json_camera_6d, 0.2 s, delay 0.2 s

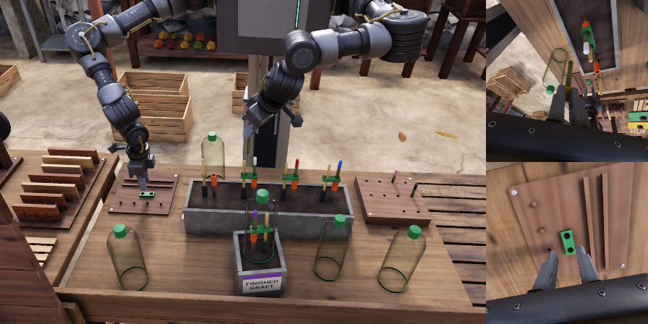R -328 71 1235, -1 77 63, 0 -63 77, 30. L 18 -85 1031, -38 50 78, -61 50 -61, 8. Base. Camera 1689, 2 -77 -63
{"right": {"position": [-0.328, 0.071, 1.235], "rotation": [-1.000, -0.005, -0.008, -0.003, -0.633, 0.774], "gripper": 0.030}, "left": {"position": [0.018, -0.085, 1.031], "rotation": [0.694, 0.711, -0.115, -0.614, 0.499, -0.612], "gripper": 0.008}, "base": [0.000, 0.000, 0.000]}

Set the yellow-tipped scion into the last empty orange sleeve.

{"right": {"position": [-0.328, 0.071, 1.235], "rotation": [-1.000, -0.005, -0.008, -0.003, -0.633, 0.774], "gripper": 0.030}, "left": {"position": [-0.066, -0.060, 1.015], "rotation": [0.731, 0.678, -0.077, -0.553, 0.523, -0.649], "gripper": 0.007}, "base": [0.000, 0.000, 0.000]}
